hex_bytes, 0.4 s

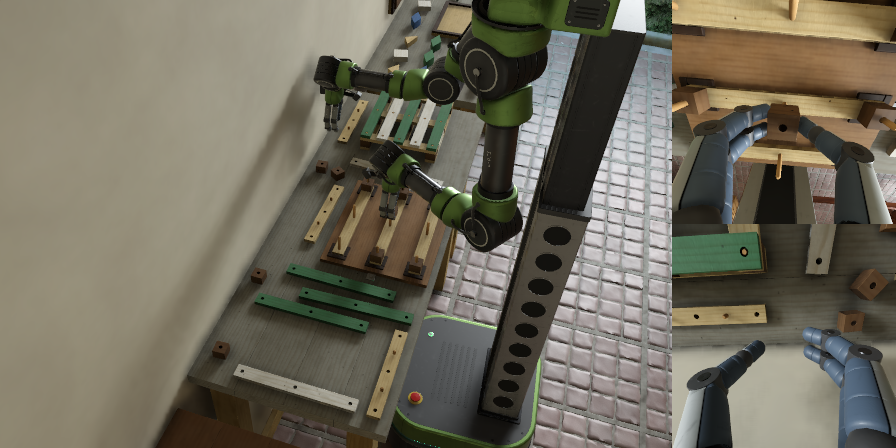R -1 1275 1765, 0 100 0, -27 0 -96, 42, tips 0 -30 145, 12 29 146, -12 29 147. L 156 1296 1382, 0 100 -4, 34 4 94, 25, tips 0 21 144, 12 -22 146, -12 -22 146. Base. Camera 2231, 0 70 71, 100 0 0

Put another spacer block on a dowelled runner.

87B7F27FD800800800AB080080080080080080080080080080180C961800800800EA0800800800800800800800800800800800800
